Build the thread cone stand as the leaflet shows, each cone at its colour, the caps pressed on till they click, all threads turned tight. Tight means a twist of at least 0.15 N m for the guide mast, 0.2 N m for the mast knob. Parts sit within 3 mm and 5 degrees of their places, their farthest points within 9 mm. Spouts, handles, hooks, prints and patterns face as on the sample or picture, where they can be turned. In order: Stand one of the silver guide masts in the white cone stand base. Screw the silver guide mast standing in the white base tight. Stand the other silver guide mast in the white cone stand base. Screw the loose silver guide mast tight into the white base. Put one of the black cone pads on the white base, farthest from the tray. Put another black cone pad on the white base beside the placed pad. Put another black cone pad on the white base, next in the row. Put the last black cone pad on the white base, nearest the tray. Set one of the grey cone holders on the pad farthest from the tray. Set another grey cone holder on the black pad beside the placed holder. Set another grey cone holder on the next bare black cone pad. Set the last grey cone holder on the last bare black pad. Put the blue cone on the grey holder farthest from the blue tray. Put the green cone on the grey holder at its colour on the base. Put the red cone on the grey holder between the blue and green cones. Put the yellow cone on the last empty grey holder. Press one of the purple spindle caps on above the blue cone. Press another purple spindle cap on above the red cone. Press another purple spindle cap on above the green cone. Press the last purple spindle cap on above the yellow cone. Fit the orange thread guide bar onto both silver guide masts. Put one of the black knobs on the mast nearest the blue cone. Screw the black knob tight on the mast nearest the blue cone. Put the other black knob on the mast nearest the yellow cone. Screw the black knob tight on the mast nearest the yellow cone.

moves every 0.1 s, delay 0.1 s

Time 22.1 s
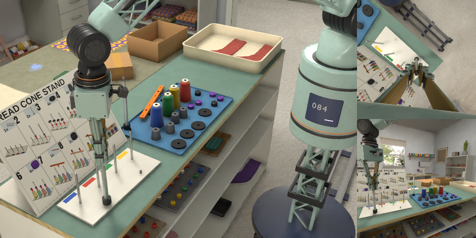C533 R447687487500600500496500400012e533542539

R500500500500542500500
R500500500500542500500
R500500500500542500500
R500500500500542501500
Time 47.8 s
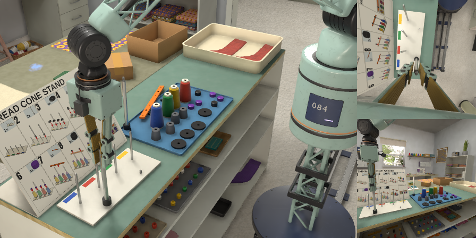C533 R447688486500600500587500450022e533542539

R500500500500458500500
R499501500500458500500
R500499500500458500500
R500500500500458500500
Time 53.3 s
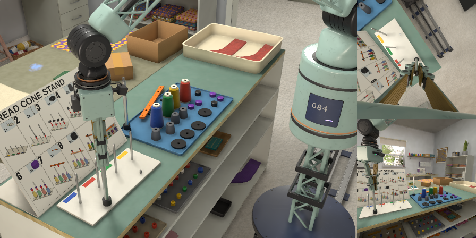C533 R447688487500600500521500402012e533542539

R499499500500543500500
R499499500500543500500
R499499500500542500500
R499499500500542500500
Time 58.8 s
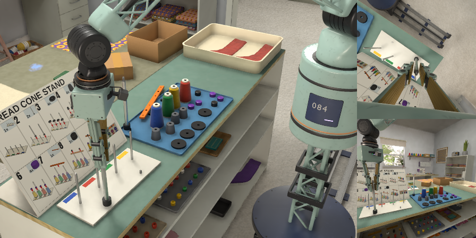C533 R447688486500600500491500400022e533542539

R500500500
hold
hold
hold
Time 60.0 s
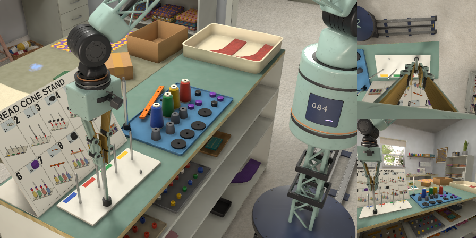C533 R447688487500600500429500429012e533542539

R500500500500541500500
R500500500500541500500
R500500500500541500500
R500500499500536500500
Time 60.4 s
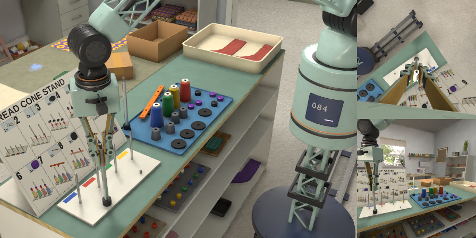C533 R447688487500600500403500474012e533542539

R500500499500530500500
R500500499500523500500
R500500500500519500500
R500500500500514500500
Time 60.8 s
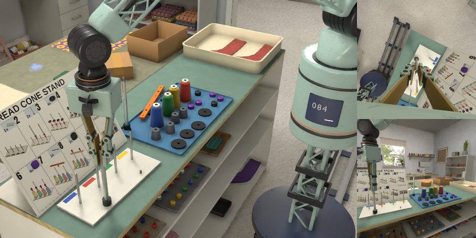C533 R447688487500600500403500526012e533542539

R500500500500510500500
R500500500500507500500
hold
hold
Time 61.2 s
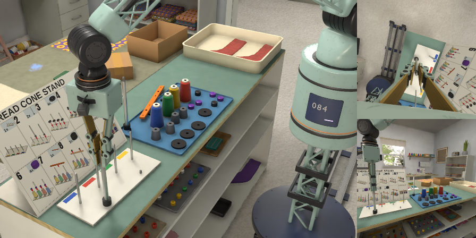C533 R447688486500600500407500537012e533542539

hold
hold
R500501500
hold
hold
R500501501500503500523
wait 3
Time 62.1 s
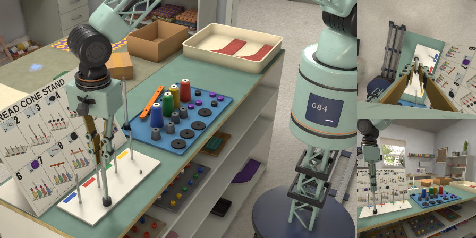C533 R447688487500600500408500538021e533542539

hold
hold
hold
hold
R503496507500497500500
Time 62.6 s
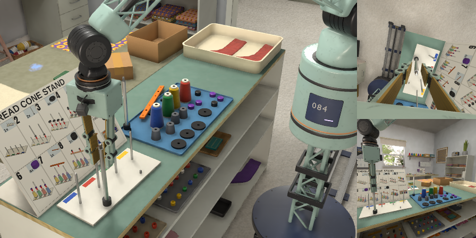C533 R447688487500600500408500540035e533542539

R508491516500494500500
R513486529499490500500
R516486539500486499500
R515486547500483499500
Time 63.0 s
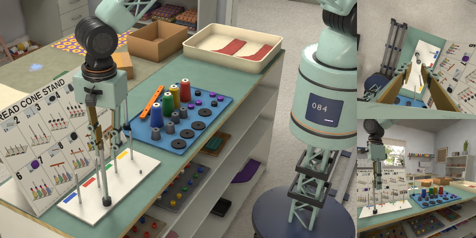C533 R450685495499600500405499530035e535535543

R513485552500482499500
R510485555501482499500
R507486556501482499500
R503488556502481499500
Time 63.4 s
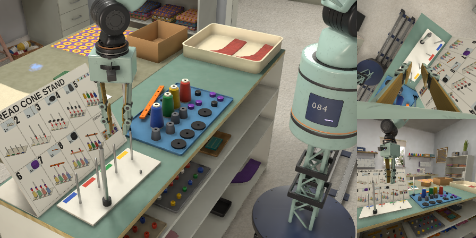C533 R455679514499600499400499508035e539522556

R500488557502481498500
R497488557502482498500
R495488557502482499500
R494488557502481499500
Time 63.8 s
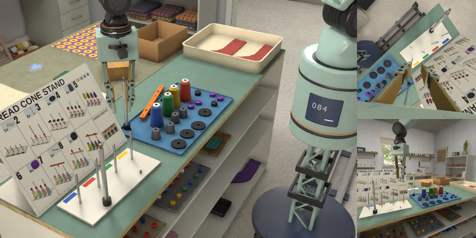C533 R455674540499600499403499477035e541514570

R494488556501481499500
R493491556501482499500
R493491557502482500500
R494491556502481500500
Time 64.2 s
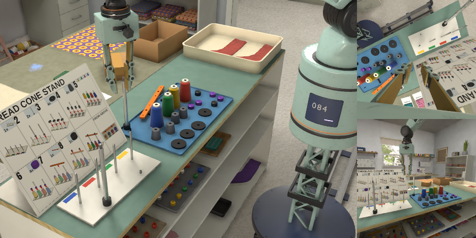C533 R453669564500600498412499452035e541509584

R495493555502482500500
R497496550502484500500
R499499541501487500500
R500503527501491500500
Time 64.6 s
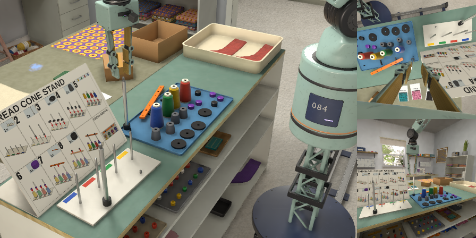C533 R451667586500600499427499431035e541506597

R500505516502495500500
R500505507
R500503502
R500501500501500500500
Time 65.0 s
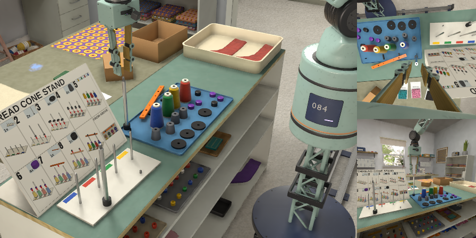C533 R451668592500600499432499426035e541507601

hold
hold
hold
R499508500
R500516499
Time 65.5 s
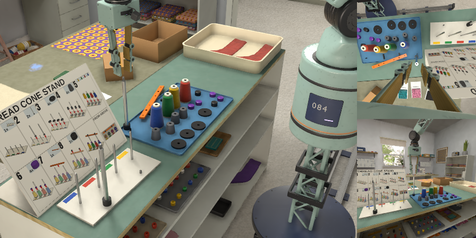C533 R451668592500600500432500426035e541507601

R500527499
R500533500
R500534500
R500531500
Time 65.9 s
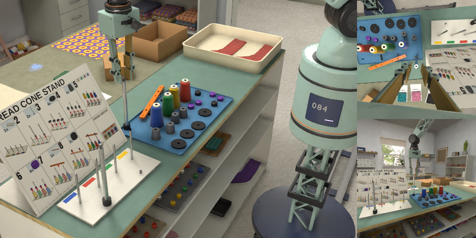C533 R451678592500600500432500426035e536512600

R501522500
R500516500
R500510500
R500505500
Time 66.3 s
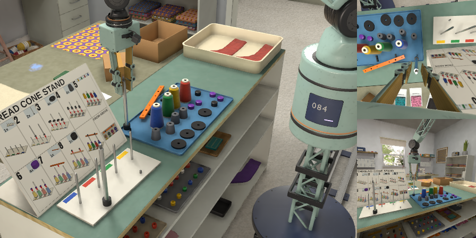C533 R451689592500600500432500426035e531517600

hold
R500500500
hold
hold
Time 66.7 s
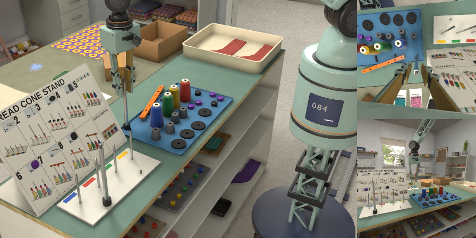C533 R451690592500600500432500426035e530518600

R500500500500500500465
hold
hold
hold
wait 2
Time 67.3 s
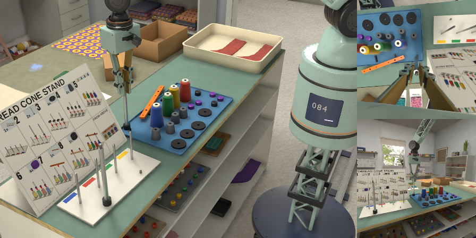C533 R451690592500600500432500426013e530518600

hold
hold
hold
hold
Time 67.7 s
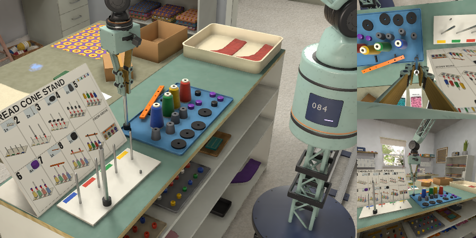C533 R451690592500600500432500426012e530518600

R500490500
R502481499500499500500
R509475492500496500500
R518478484500493500500
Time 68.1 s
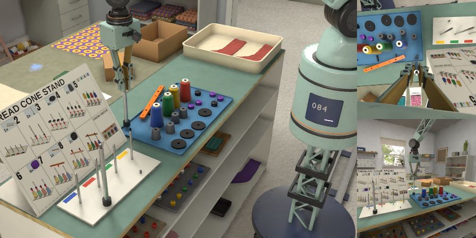C533 R451686592500600500433500426012e532515600

R529482472500489499500
R536486463500486499500
R535491455500484499500
R532495450500484498500
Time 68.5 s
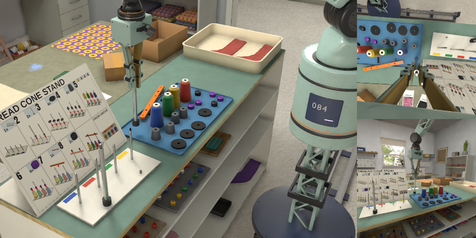C533 R462678581498600500444499417012e542506594

R526498447500484498500
R519499445500484498500
R512500443499484498500
R505501442498484499500
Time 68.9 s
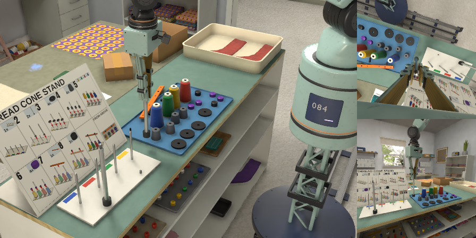C533 R474677557499600502468501405012e548503581

R498503441498483499500
R493504443498484500500
R490508450498486500500
R489509460498489500500
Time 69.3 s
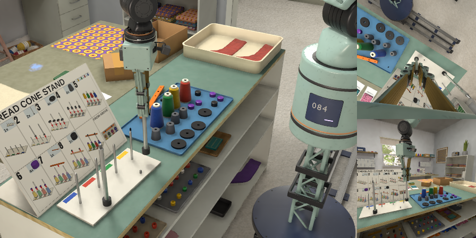C533 R473678533500600502491502400012e548508567

R491510474498492501500
R494509485498496501500
R497507494498498501500
R498504499
